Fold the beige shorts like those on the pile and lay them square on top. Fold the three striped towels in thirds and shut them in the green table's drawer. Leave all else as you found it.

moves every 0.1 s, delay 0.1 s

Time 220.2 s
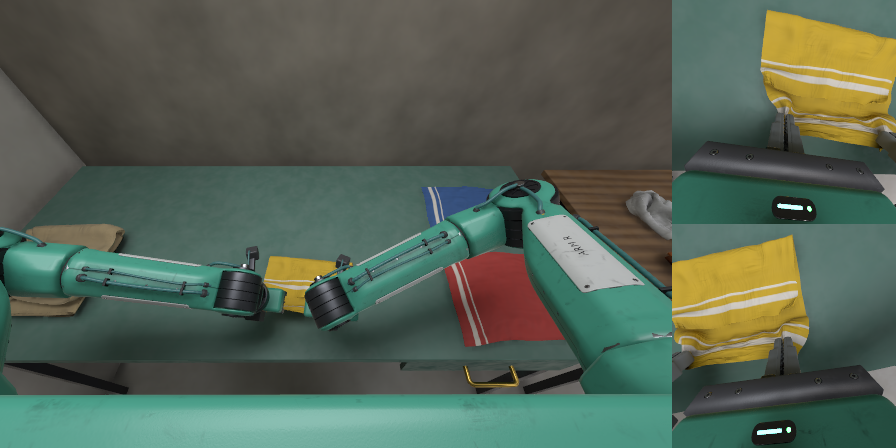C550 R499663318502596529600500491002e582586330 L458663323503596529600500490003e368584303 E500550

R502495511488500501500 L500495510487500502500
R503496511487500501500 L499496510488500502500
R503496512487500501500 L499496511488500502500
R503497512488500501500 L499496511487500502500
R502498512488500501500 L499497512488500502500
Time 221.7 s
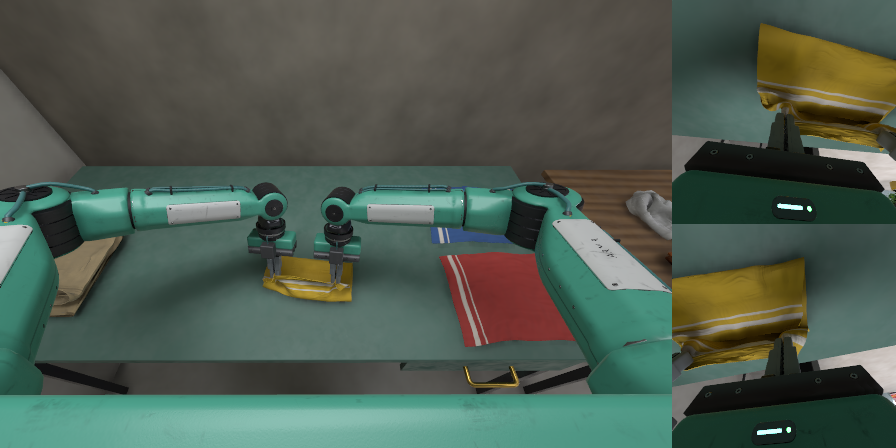C550 R500661337495593462599501490002e588587328 L459661341497593462600500491003e385579319 E500550

R503507510488500500500 L498506509488501502500
R503508508488500500500 L499507508487501502500
R503508507488499501500 L499507507487500502500
R503507507487499501500 L498507507488500502500
R503508506487499500500e479508500 L498508506488501502500
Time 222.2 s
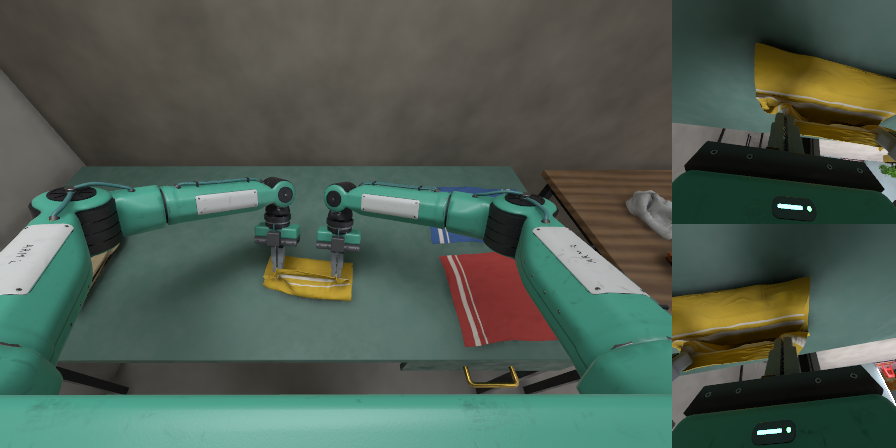C550 R500664342493582442599501490002e581593328 L459664346495581442600500491003e396584323 E500550

R502508505488499500500e477508500 L498508505488501502500
R503509505488499501500e476510499 L498508505488501502500
R503509504488500501500 L498509505488501502500
R503509503489499500500 L498509503490501502500
R503507502491499500500 L498507502491500502500
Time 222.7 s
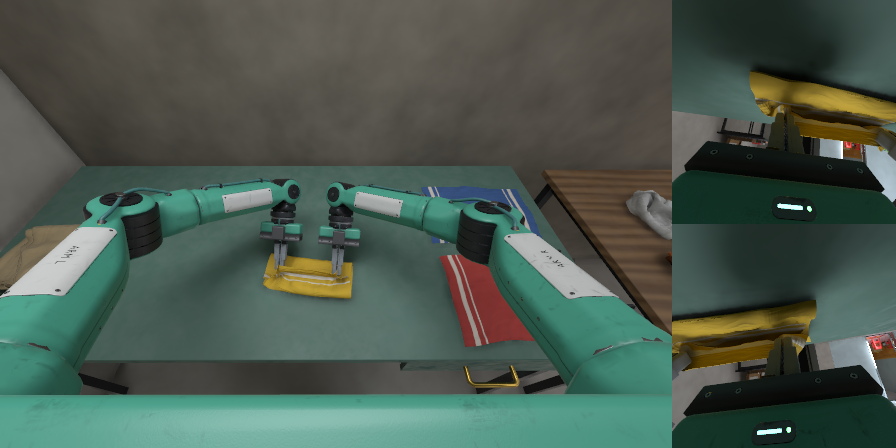C550 R500667345491566426599501489002e569598328 L460668350493566425600500491003e410591326 E500550

R502505500494499500500 L498505501493500501500
R502504500496499500500 L498503500496501501500
L498501499498501501500
R503501499499500500500
hold
